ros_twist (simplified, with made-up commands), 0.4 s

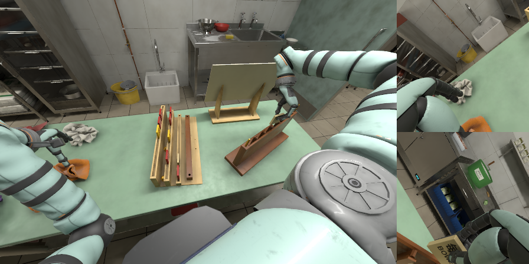R 287 -524 249, -4 23 -97, -98 17 8, 3, tips 13 30 104, 21 46 105, 6 47 105. L 484 199 238, 0 0 -100, -100 0 0, 81, tips 13 10 103, 18 -89 104, 3 -90 105. Base. Head -29 46. Camera 107 -41 606, 55 -33 -77, -48 -88 4

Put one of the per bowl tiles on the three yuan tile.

right_twist: {linear: {x: 0.015, y: -0.207, z: -0.034}, angular: {x: -0.01, y: -0.02, z: 0.66}}
right_gripper: {position: 0.000}
right_thumb: {thumb_x: 0.000, thumb_y: 0.000, thumb_z: 0.000}
right_index: {index_x: 0.000, index_y: 0.000, index_z: 0.000}
right_middle: {middle_x: 0.000, middle_y: 0.000, middle_z: 0.000}
left_twist: {linear: {x: 0.000, y: 0.000, z: 0.000}, angular: {x: 0.00, y: 0.00, z: 0.00}}
left_gripper: {position: 0.081}
left_thumb: {thumb_x: 0.000, thumb_y: 0.000, thumb_z: 0.000}
left_index: {index_x: 0.000, index_y: 0.000, index_z: 0.000}
left_middle: {middle_x: 0.000, middle_y: 0.000, middle_z: 0.000}
cmd_vel: {linear: {x: 0.000, y: 0.000}, angular: {z: 0.000}}
head: {pan: 0.00, tilt: 0.00}
